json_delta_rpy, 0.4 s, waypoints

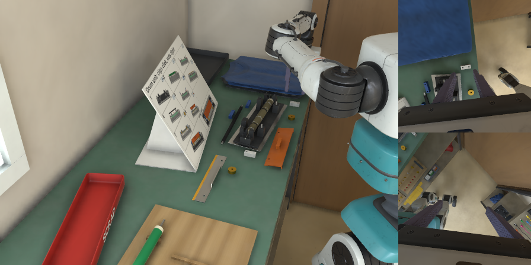R 290 -332 321, 0 0 -100, 0 -100 0, 128. L 586 26 75, 1 0 -100, -59 -81 0, 50. Base. Camera -620 752 782, 80 -24 -55, -28 -96 1

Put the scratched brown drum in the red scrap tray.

{"right": {"position": {"x": 0.1, "y": 0.5, "z": 0.2}}, "left": {"position": {"x": -71.3, "y": 138.6, "z": 20.1}, "rotation": {"roll": 0.1, "pitch": 0.5, "yaw": -4.7}, "grip": 0.31}, "base": {"forward": -0.1, "left": -0.1, "turn_left": 0.0}}
